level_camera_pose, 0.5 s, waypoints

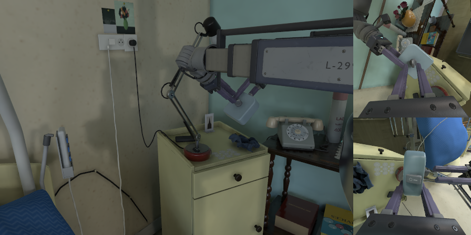R 234 205 891, -67 72 -18, -62 -67 -41, 40. L 195 173 829, 68 59 44, -11 67 -73, 23. Camera 1243, -1 28 96, 100 2 0
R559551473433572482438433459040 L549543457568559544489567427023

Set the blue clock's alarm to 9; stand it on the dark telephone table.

R559551473433572482438432460030 L554548460562567541485561423023
